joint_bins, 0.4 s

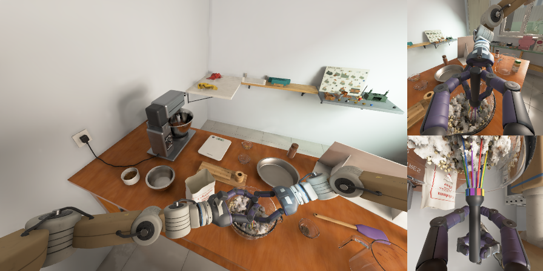R joints 68 50 -102 87 -29 41 -55, 354 -159 197, -13 86 -49, -99 -15 -2, 14, tips 0 -16 146, 0 14 145. L joints 42 17 -88 99 5 -12 134, 348 -145 273, 32 -94 -16, -95 -32 1, 14, tips 0 17 146, 0 -14 145. Torso joints 743. Base. Head 1 38. Camera 102 1 725, 79 2 -62, 3 -100 0

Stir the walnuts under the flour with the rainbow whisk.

141 111 109 64 118 179 108 0 128 128 128 128 128 128 139 90 135 70 117 147 139 0 128 128 128 128 128 129 129 128 128 128 128 128
